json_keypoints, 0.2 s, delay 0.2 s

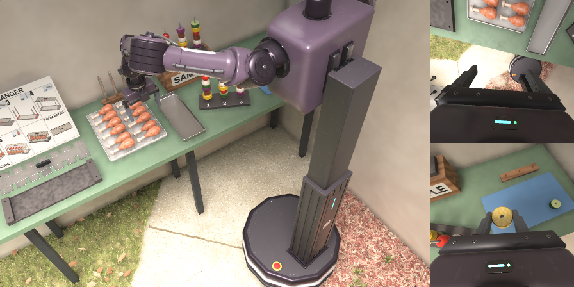R 454 -258 184, 65 -29 -71, -41 -91 0, 45. L 452 430 293, 0 0 -100, 0 -100 0, 110. Base. Camera -533 803 1245, 54 -37 -76, -63 -77 -7
{"right": {"points": [377.0, -223.8, 268.5, 467.7, -228.8, 183.6, 441.3, -288.1, 183.7]}, "left": {"points": [452.3, 430.5, 412.8, 452.0, 365.3, 292.9, 452.0, 495.3, 292.7]}, "base": [0.0, 0.0, 0.000]}

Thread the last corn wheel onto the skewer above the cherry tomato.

{"right": {"points": [367.5, -160.1, 293.1, 456.1, -167.4, 208.0, 435.0, -218.2, 208.1]}, "left": {"points": [452.1, 430.2, 412.9, 451.9, 365.0, 293.0, 451.9, 495.0, 292.8]}}
